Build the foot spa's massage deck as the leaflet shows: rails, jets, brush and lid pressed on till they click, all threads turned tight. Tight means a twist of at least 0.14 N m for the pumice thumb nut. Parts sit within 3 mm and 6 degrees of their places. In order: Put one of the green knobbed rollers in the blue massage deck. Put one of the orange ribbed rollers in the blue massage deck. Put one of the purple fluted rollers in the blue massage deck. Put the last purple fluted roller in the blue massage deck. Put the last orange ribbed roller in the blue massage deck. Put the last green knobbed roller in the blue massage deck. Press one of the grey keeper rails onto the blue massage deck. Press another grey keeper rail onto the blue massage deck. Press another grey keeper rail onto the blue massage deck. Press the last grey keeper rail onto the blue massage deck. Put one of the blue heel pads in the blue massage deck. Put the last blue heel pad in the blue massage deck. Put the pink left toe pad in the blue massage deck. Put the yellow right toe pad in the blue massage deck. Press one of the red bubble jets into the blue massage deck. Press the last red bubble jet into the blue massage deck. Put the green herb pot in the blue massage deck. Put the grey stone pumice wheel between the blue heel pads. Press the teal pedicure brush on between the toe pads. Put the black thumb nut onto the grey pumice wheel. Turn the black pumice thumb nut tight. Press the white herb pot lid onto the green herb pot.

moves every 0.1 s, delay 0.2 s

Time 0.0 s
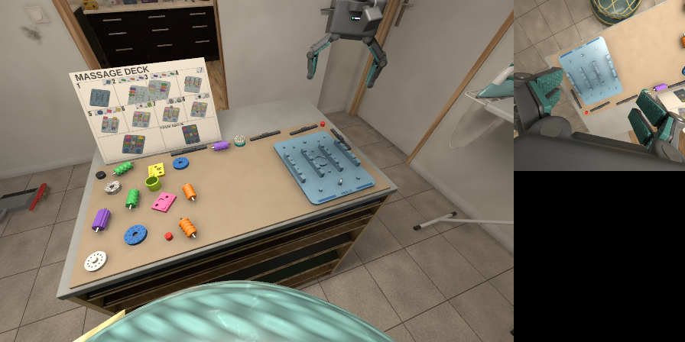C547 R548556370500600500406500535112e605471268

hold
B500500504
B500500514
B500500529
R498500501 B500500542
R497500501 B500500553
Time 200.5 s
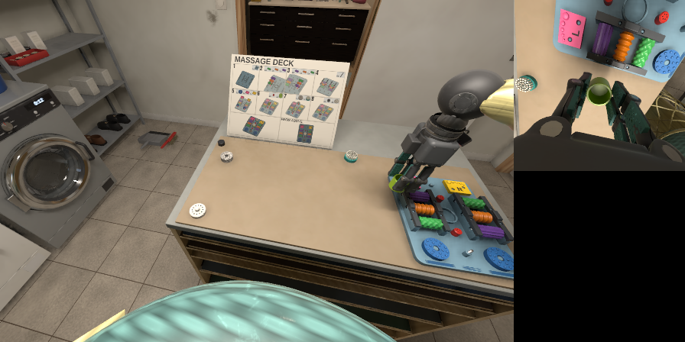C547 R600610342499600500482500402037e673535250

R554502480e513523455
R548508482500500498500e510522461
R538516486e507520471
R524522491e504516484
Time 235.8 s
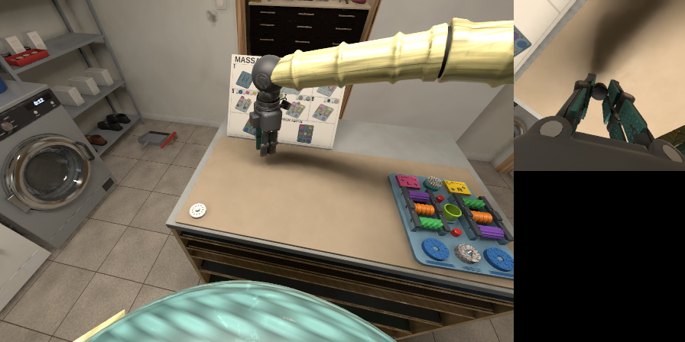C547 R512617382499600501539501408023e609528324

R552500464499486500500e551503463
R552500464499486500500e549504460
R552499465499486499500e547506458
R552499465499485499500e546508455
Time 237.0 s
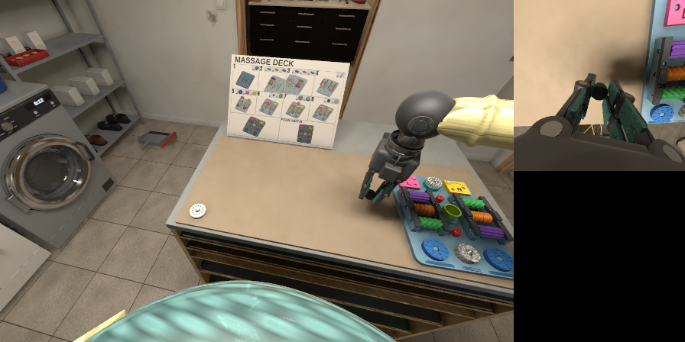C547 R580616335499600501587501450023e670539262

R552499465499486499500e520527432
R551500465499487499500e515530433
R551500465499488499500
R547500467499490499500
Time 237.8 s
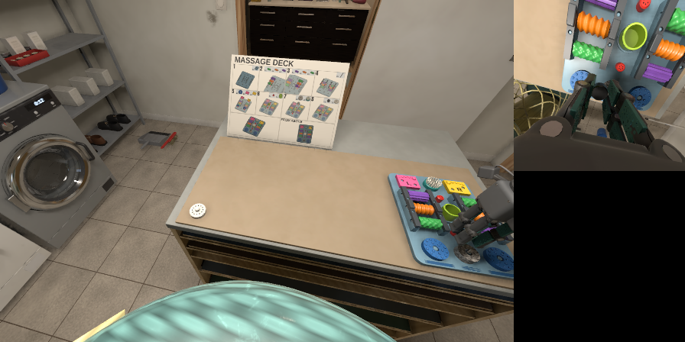C547 R623616305499600501598501482023e683566201

R506509495
R501506499
R499503500
hold
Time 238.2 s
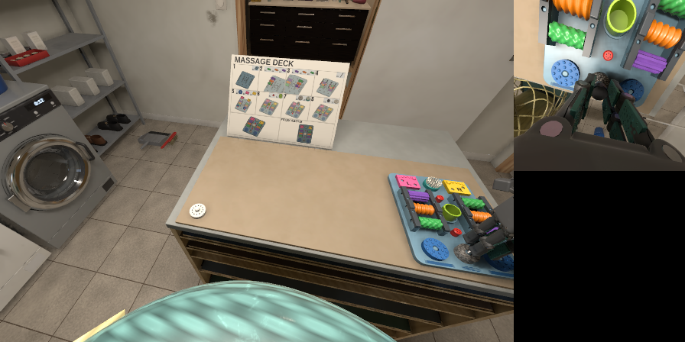C547 R627620302499600500598501482023e683569196

hold
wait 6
R499499501
hold
hold
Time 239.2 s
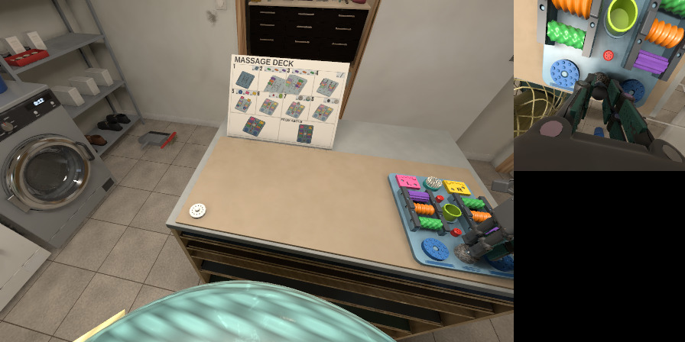C547 R627620302499600500598501482023e683569196

hold
R499501500
R499503501
R499505501
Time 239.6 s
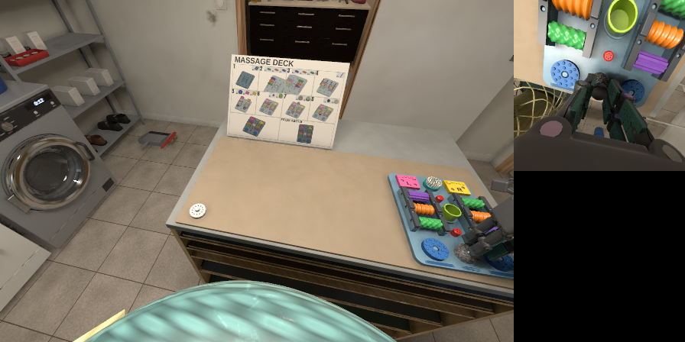C547 R627621303499600500598501482023e683569196

R499505501
R499504500
R500504500
R500505500
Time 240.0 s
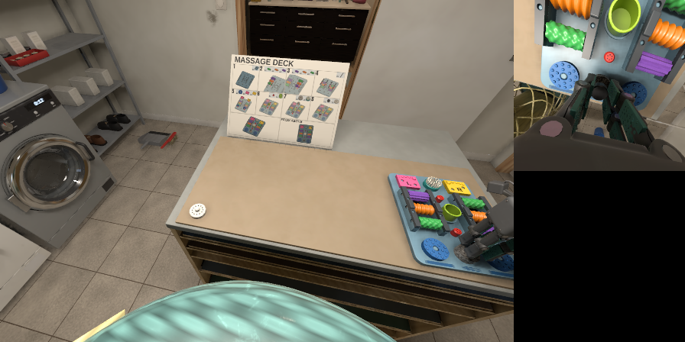C547 R627623303499600500598501482023e683569197

R499505500
R499500500
hold
hold
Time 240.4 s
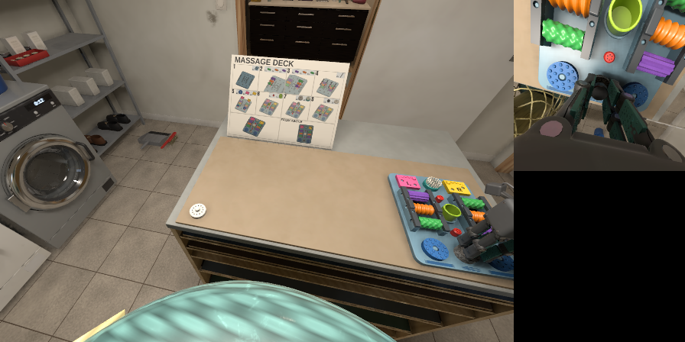C547 R627624303500600500598500482023e683569197

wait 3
R499500500500501500500
R499500500500513500500
R499500500500526500500
R499500500500532500500
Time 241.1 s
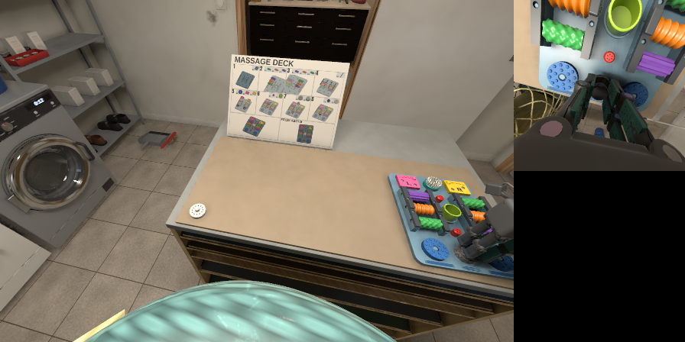C547 R627624303500600500596500474023e683569197

R499500500500534500500
R499500500500534500500
R499501500500534500500
R499501500500534501500
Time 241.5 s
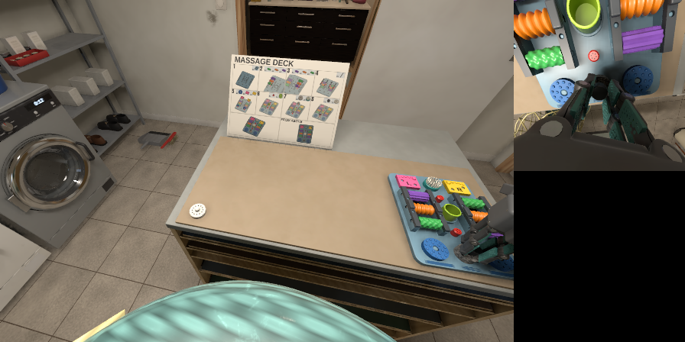C547 R627624303500600500576500435023e683569197

R499500500500534501500
R499499500500534500500
R499500501500534500500
R499500500500533500500
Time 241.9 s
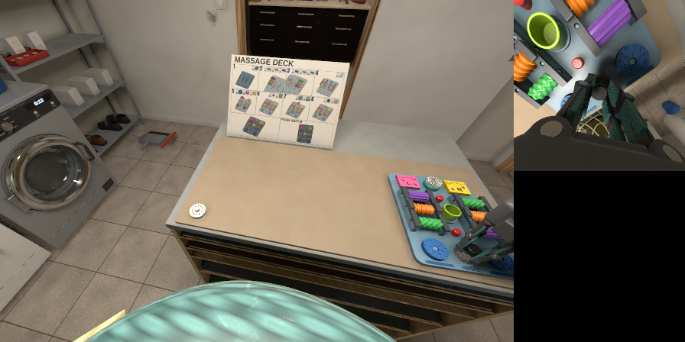C547 R627624303499600500533500406023e683569196

R499501500500533500500
R499501500500534500500
R499501500500534501500
R499500500500534501500
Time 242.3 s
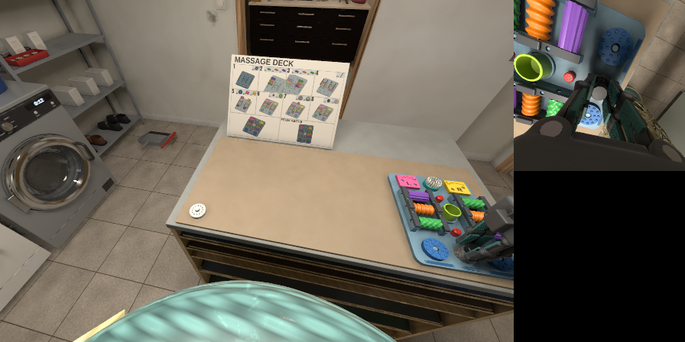C547 R627624303500600500482500402023e683568197

R500500500500534500500
R500500501500534500500
R499501501500534500500
R499501500500533500500
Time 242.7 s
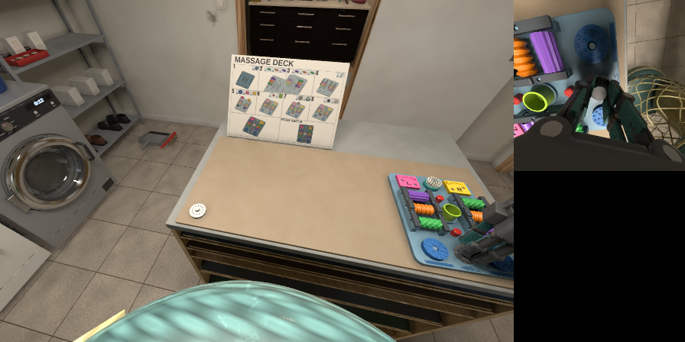C547 R627625303499600500436500424023e683568196

R500500500500533501500
R500500500500534501500
R499501500500534501500
R499501501500534501500
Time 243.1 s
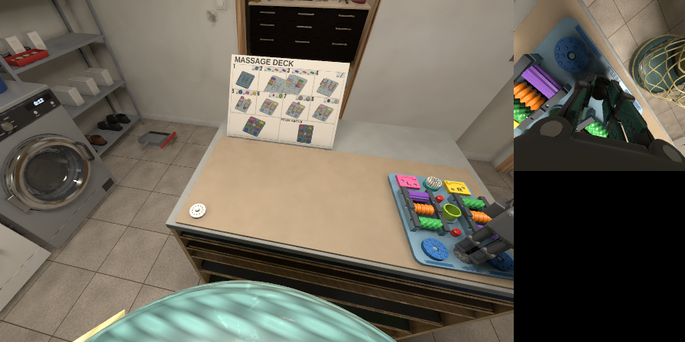C547 R627625303499600500406499465023e683568196

R499501501500534501500
R499500500500534501500
R499500500500534501500
R499500500500534501500
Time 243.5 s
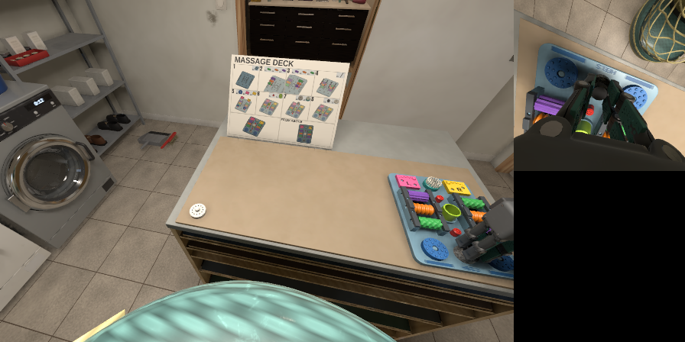C547 R627625303500600500401500517023e683567197

R499501500500534501500
R499501501501534501500
R499500501501534501500
R499500501501534501500
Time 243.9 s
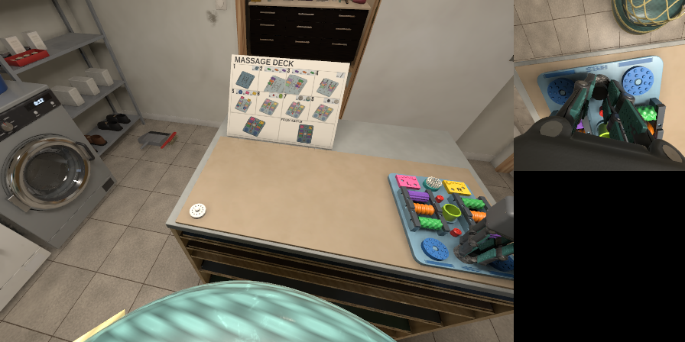C547 R627625303500600500423500564023e683567196

R499500500501534501500
R499500501501533501500
R499500501501533501500
R499501501501534501500
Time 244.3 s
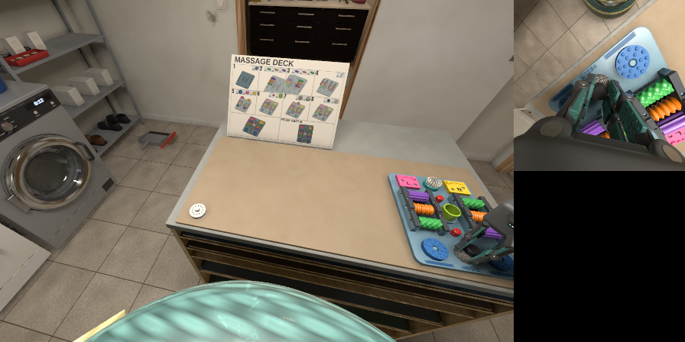C547 R627625303500600500465500594023e683566196

R499500501501534501500
R499500501501534501500
R499500501501534500500
R499500501500534500500
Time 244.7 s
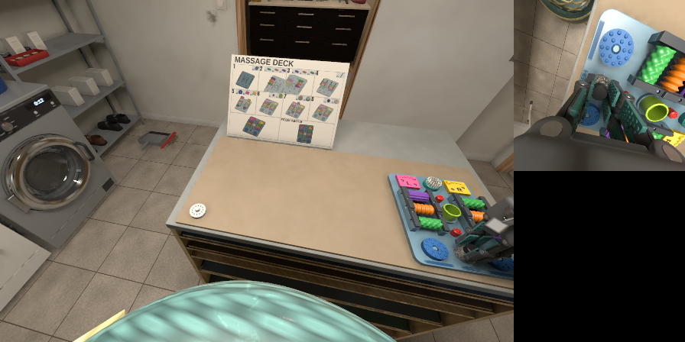C547 R627625303500600500516500599023e683566196

R499501501501534500500
R499501501501525500500
hold
hold
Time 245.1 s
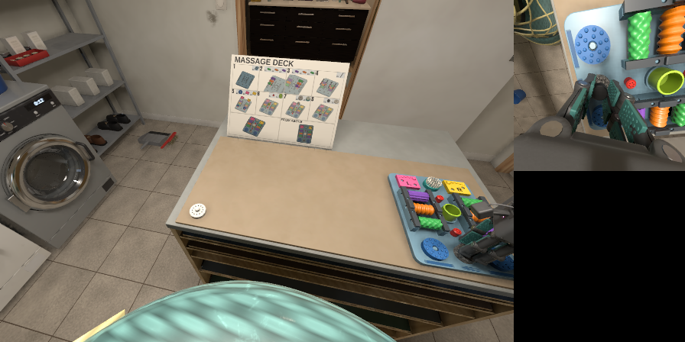C547 R627625303500600500562500579023e683565196

R499500500500500500510
hold
hold
hold
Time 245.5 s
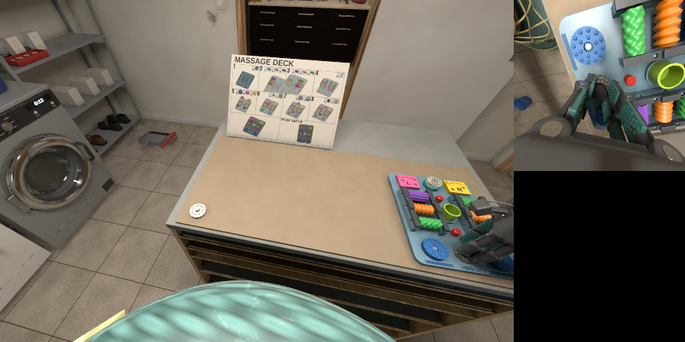C547 R627625303500600500565500576033e683565196

hold
R500499501500487500500
R500499501500466500500
R499500500500454500500
R499500500500451500500
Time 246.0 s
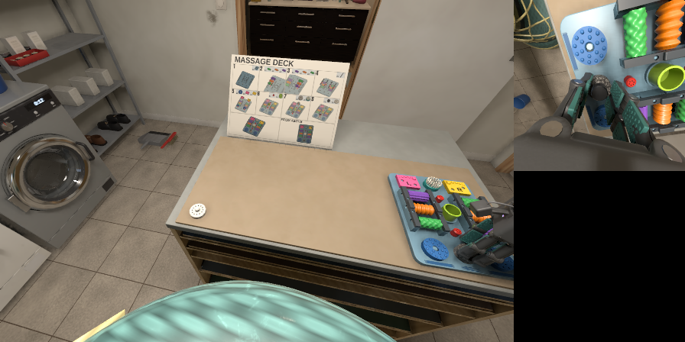C547 R627625303500600500559500581033e683565196

R500500500500450500500
R500500500500450499500
R499500500500451499500
R499499500499451500500
